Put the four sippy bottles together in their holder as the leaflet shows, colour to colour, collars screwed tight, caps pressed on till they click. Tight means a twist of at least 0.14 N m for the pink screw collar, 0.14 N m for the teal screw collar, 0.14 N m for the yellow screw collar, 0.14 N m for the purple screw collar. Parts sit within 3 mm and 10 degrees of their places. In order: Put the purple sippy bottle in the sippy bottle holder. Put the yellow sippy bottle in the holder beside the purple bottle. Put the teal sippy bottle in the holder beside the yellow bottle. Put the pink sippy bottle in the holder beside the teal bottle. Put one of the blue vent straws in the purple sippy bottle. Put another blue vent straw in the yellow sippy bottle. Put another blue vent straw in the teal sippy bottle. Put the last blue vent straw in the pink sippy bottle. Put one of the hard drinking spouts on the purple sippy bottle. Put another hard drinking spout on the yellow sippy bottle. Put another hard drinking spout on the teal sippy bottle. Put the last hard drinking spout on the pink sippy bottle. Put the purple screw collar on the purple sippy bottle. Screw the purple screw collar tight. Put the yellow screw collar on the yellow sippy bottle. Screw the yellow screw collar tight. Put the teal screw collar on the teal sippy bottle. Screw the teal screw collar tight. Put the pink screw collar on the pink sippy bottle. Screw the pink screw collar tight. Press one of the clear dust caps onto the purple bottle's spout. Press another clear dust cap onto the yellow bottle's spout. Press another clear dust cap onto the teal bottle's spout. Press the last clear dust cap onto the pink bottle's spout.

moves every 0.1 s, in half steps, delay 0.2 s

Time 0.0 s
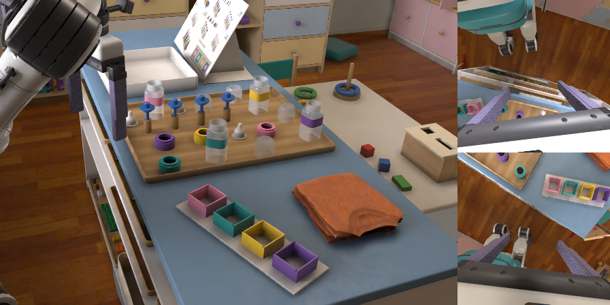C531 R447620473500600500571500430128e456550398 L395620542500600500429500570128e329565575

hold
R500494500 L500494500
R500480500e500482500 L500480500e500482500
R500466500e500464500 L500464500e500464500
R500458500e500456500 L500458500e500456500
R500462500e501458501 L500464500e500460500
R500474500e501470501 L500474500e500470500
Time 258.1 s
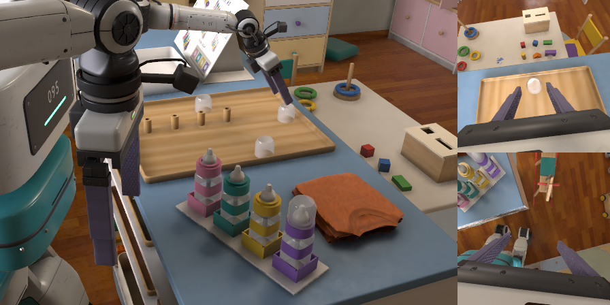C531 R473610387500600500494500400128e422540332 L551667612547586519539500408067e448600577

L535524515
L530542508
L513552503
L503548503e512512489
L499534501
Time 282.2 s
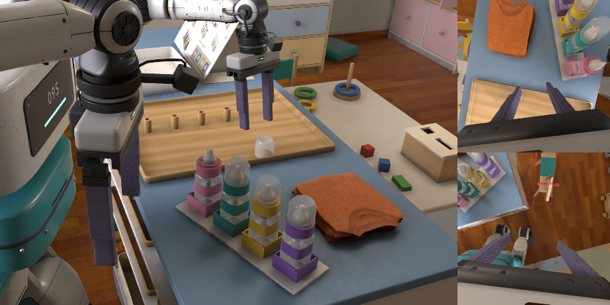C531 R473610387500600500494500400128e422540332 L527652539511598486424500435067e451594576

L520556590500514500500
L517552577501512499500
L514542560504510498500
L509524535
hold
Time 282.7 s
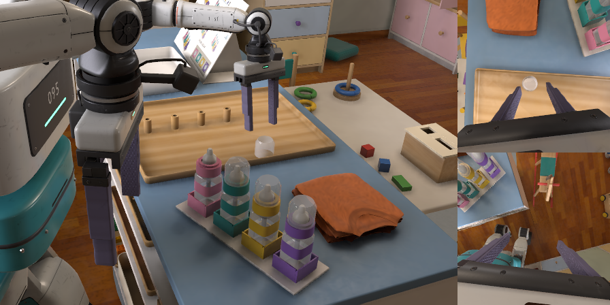C531 R473610387500600500494500400128e422540332 L532666563509598485417499445067e451597576

hold
L500498500500500500500
L500500500
hold
hold
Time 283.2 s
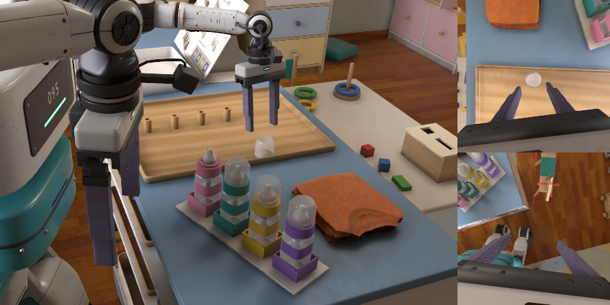C531 R473610387500600500494500400128e422540332 L533668566509599486416500446067e452598575

hold
L510510482e507496495
L519524469
L517540475
L506552490
L501548499
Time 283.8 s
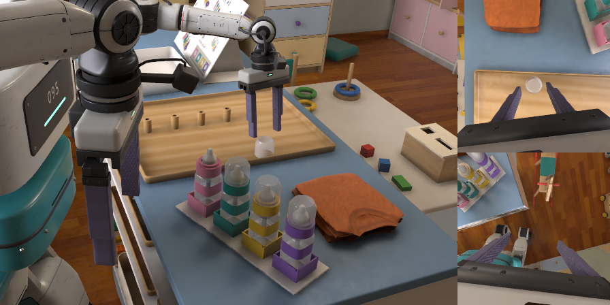C531 R473610387500600500494500400128e422540332 L536673561509599486416500446067e455599573

L501534499
L500518500
hold
hold
L500500500500500500481
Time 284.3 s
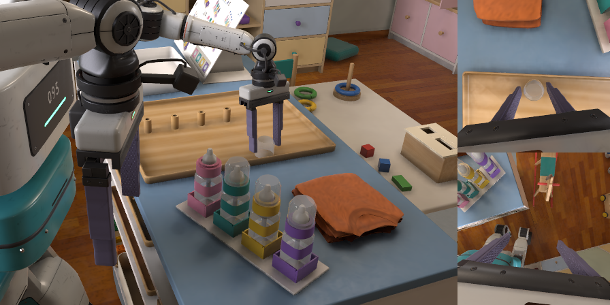C531 R473610387500600500494500400128e422540332 L536681561509599486416500446067e456602572

hold
hold
hold
hold
hold
hold
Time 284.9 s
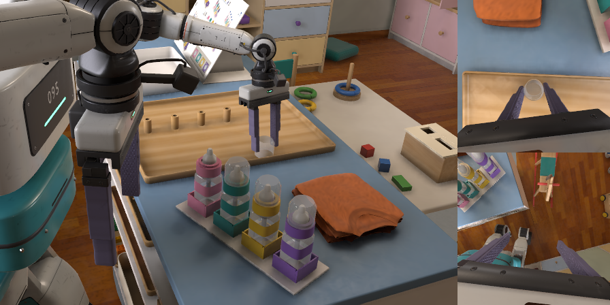C531 R473610387500600500494500400128e422540332 L536681561509599486416500446050e456602572

L500500500500500500497
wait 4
L498472496
L491446489
L474436472500502500500
L456440453500504500500
L445444441500504500500
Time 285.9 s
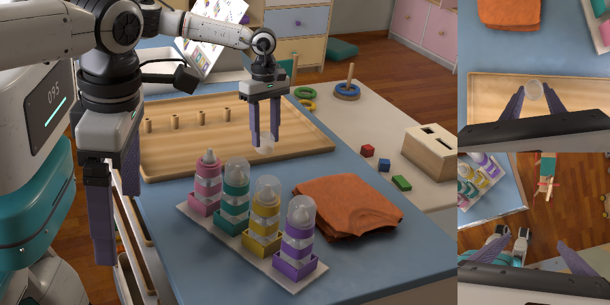C531 R473610387500600500494500400128e422540332 L535675560509599486416500446049e454600573

L442448435500504500500
L441452434499504501500
L441454434499506501500
L439456433
L439456433499504501500
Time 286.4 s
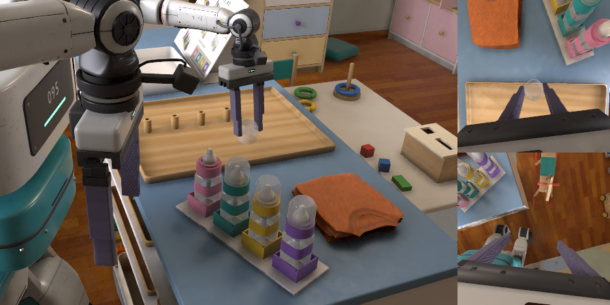C531 R473610387500600500494500400128e422540332 L520659543509599486414501450049e442595579

L439454433497506503500
L439454433
L441454434500504503500
L441456434500506503500e505484497
L447462442
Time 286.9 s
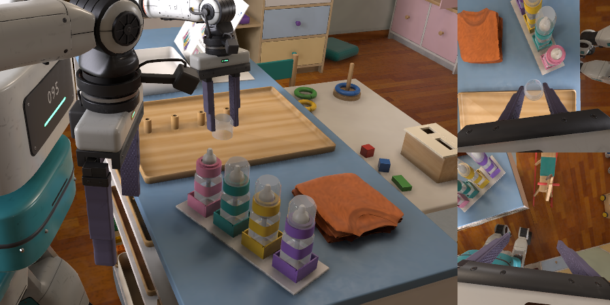C531 R473610387500600500494500400128e422540332 L503647525509599485412501453049e439593580

L458470454499504501500
L477484474
L492494491
hold
hold
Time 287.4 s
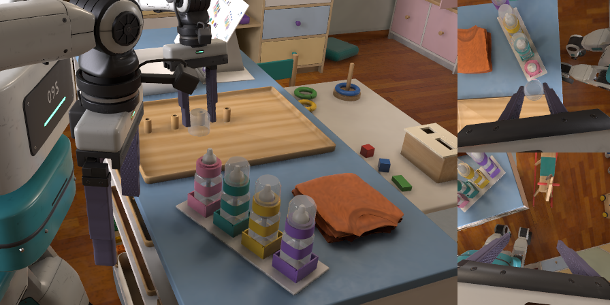C531 R473610387500600500494500400128e422540332 L493639513508599485410501456049e441591579

hold
hold
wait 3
L514502472
L527506446
L532518437
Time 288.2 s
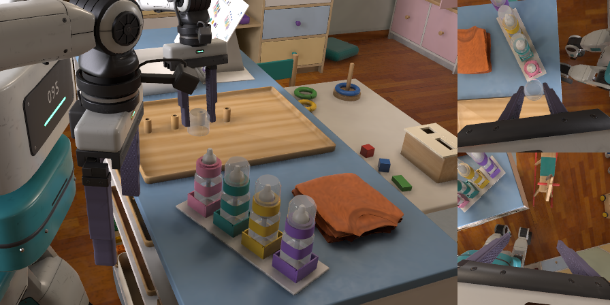C531 R473610387500600500494500400128e422540332 L493639513507599485410500456049e441591579

L528530444
L516538466
L505544488
L501536499
L500522500
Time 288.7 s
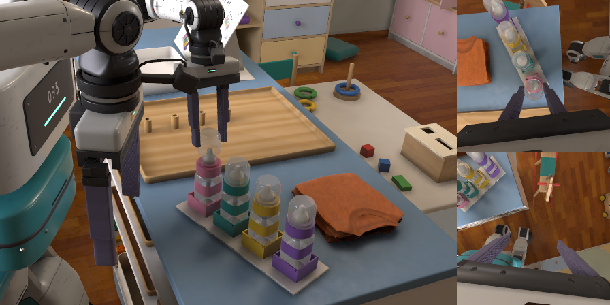C531 R473610387500600500494500400128e422540332 L499645500507599485410500456050e456591573

L500510500
hold
hold
hold
L500504500500500500490
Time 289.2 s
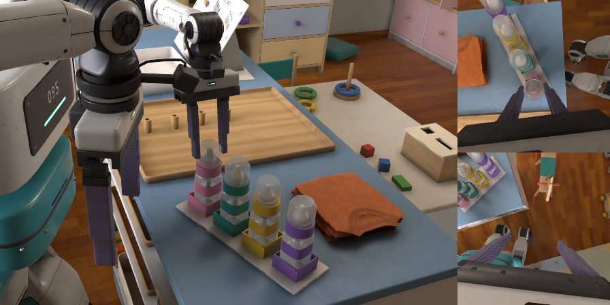C531 R473610387500600500494500400128e422540332 L500650500507599485410500456052e455593573

L500510500
L500514500
L500520500
hold
hold
L499508501
